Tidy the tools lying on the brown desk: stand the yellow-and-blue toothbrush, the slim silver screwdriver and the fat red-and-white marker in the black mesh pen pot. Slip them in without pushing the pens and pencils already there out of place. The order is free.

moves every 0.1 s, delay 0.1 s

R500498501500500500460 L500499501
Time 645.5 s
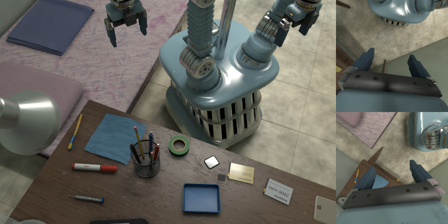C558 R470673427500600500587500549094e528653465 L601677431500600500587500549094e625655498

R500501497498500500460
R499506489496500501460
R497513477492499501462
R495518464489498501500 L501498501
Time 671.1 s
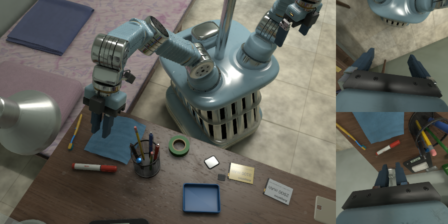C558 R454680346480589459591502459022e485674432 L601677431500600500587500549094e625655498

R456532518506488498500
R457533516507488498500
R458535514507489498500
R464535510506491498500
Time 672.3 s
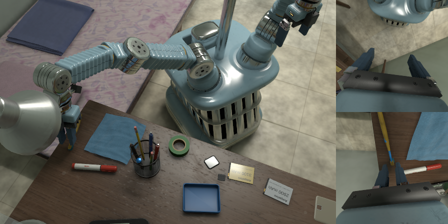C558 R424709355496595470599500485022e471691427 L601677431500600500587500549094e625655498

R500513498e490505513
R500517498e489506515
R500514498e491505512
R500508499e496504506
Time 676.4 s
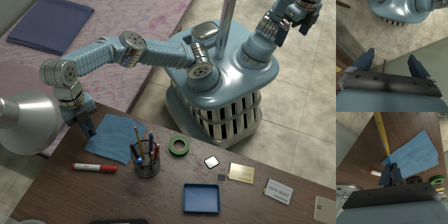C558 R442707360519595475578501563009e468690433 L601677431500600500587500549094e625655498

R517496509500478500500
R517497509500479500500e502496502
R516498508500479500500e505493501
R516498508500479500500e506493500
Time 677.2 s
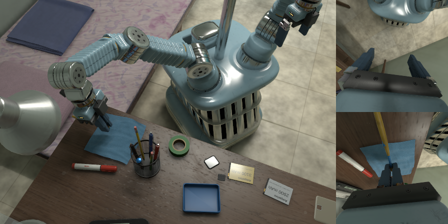C558 R455707366529595491527501596009e471686435 L601677431500600500587500549094e625655498

R514507508500479500500e503494504
R513513507500482499500e500496507
R510518506501486499500e497500509
R505519504
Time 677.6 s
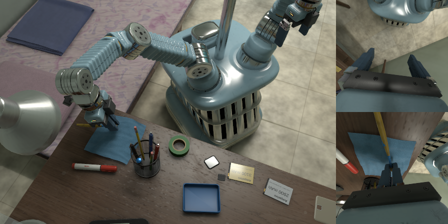C558 R460712368531595499502501600009e471684438 L601677431500600500587500549094e625655498

R502514502500497500500
R501506501
R501501502
hold
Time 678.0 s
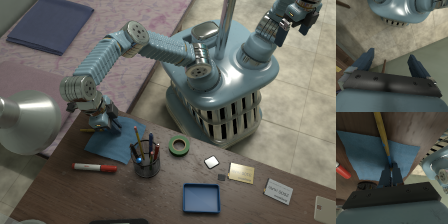C558 R460716368531595500499501600009e470685439 L601677431500600500587500549094e625655498

R500498501
hold
hold
R500498501500500500512
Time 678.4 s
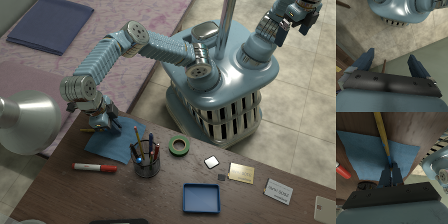C558 R460716368531595500500501600009e470685440 L601677431500600500587500549094e625655498

hold
hold
hold
R500494502
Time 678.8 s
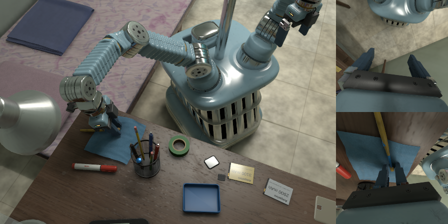C558 R460716368531595500500500600021e470685439 L601677431500600500587500549094e625655498

R499487502
R498476501499500503500
R497467501499500507500
R498465502498500513500e523480495
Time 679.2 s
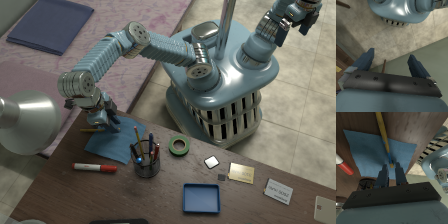C558 R459711368529596499500501600021e471684438 L601677431500600500587500549094e625655498

R500472503499501518500e527474504
R503480503499501521500
R504487502499501522500
R504491501499500522500
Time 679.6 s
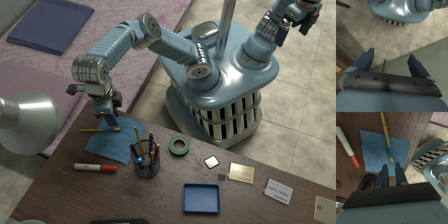C558 R460701369506600498500502600021e481675438 L601677431500600500587500549094e625655498

R505495501500500522500e527478514
R506497501501500521500e506492512
R506498501501500521500e489504511
R505497501500500521500e484508508
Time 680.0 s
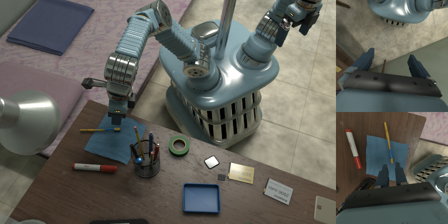C558 R462700369474597499499501600021e488668445 L601677431500600500587500549094e625655498

R506497501499500522500e489506505
R506498501500500522500e492504502
R505499501500500521500e493505498
R505500501500500521500e493505495
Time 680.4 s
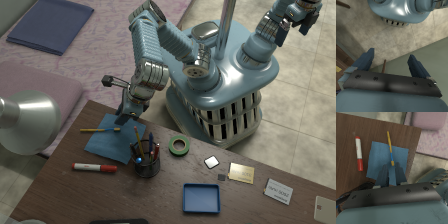C558 R463700369450587498499501600021e485669447 L601677431500600500587500549094e625655498

R505500500500501521500e496505494
R505501501500501522500
R504503501501500521500
R501506501501500521500
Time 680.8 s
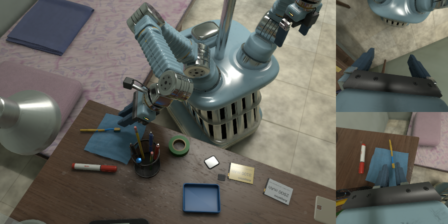C558 R465701369427569499500501600021e483671445 L601677431500600500587500549094e625655498

R497511501501500519500
R493515501500500514500e501500495
R491516501500500508500e492506496
R492512501
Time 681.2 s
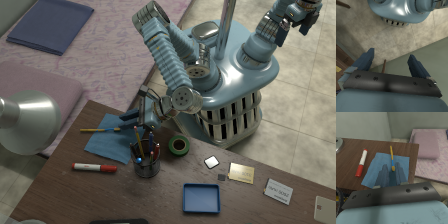C558 R464706368414550500499500600021e488668444 L601677431500600500587500549094e625655498

R496505501
hold
hold
R498501501499500498500
R496504501499500496500
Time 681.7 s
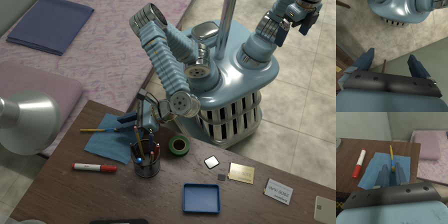C558 R462708368413549500499500600021e485670443 L601677431500600500587500549094e625655498

R492509501500500494500
R491511501500500494500
R491511501
R493509501
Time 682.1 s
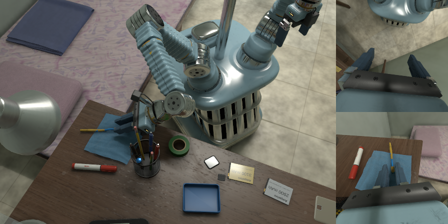C558 R459712368416555500500500600021e482672444 L601677431500600500587500549094e625655498

hold
hold
hold
R500498501500500500497
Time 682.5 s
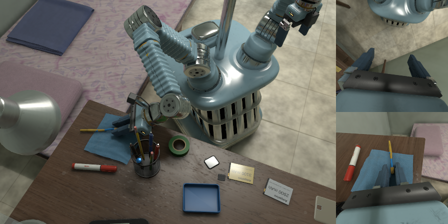C558 R458715368417556499500500600021e481673444 L601677431500600500587500549094e625655498

R500498501500500500496
hold
hold
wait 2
R501499502500500500497
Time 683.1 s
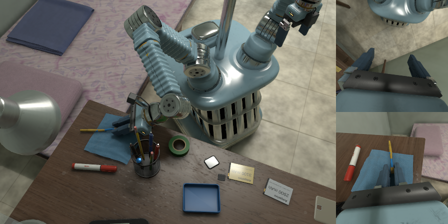C558 R458715368417556500500500600017e481673444 L601677431500600500587500549094e625655498

R501499502500500500496
R500498501
R500498501500500500497
hold
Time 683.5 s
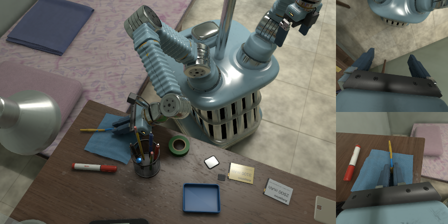C558 R458715368417556500500500600010e481673444 L601677431500600500587500549094e625655498

R500498501500500500497
R500498501
hold
R502494501
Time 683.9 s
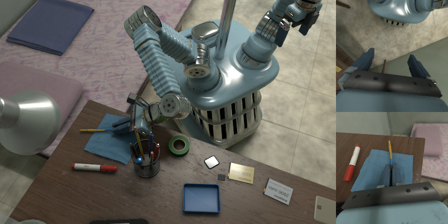C558 R458715368417556500499500600009e481673444 L601677431500600500587500549094e625655498

R504486501
R505483501
R503488502
hold
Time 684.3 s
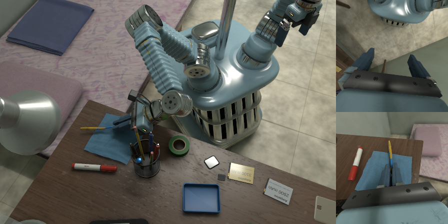C558 R459711368417556500499500600009e482672444 L601677431500600500587500549094e625655498

hold
hold
R502492501498502498500
R505486501496503495500
R509477502492505492500
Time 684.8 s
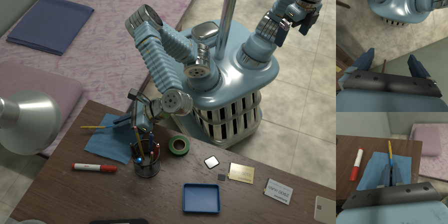C558 R459709368418557500501501600009e482672444 L601677431500600500587500549094e625655498

R511471502490506489500
R513465502489508487500
R513462501488508486500
R514462500488509486500
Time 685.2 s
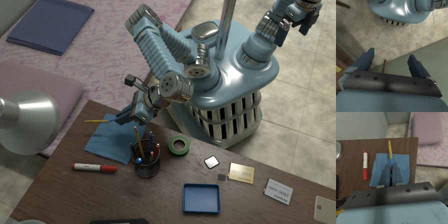C558 R464697369429570498512515598009e482672444 L601677431500600500587500549094e625655498

R514462500488509486500
R514463498488509486500
R514464498488509486500
R513466497488509486500
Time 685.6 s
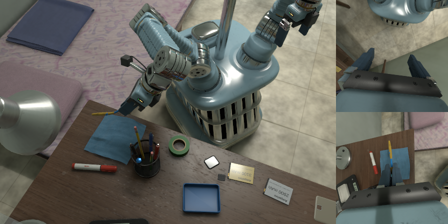C558 R469684368442581494526526593009e486670443 L601677431500600500587500549094e625655498

R514467497488509486500
R514468497488509486500e524489493
R514469497488509486500e529488494
R514469498487509487500e525491493
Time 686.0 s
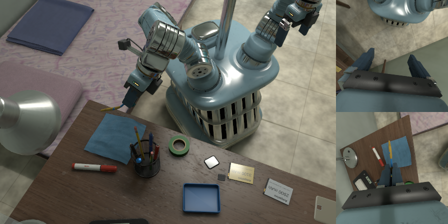C558 R475671366459590486545533583009e496665439 L601677431500600500587500549094e625655498

R515470499487510487500e516497489
R515473499487510487500e510500488
R515476499488509487500e511499490
R515477499487509487500e510498495
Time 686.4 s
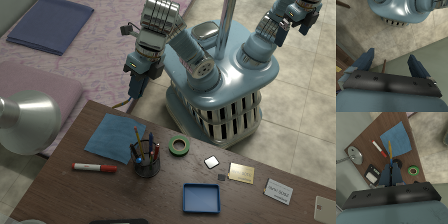C558 R480662365471593475559537571009e501664436 L601677431500600500587500549094e625655498

R516477500487509487500e508497498
R516478499486509487500e505497501
R516479498486509488500e504497505
R517479497486509487500e504496508
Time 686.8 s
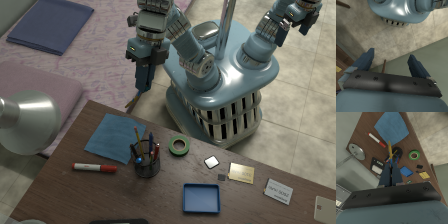C558 R487653364485590460575537555009e505663435 L601677431500600500587500549094e625655498

R516478496486508487500e504494510
R515478493486508487500e505494510
R513479491486508487500e505495509
R510481486486508487500e504497506
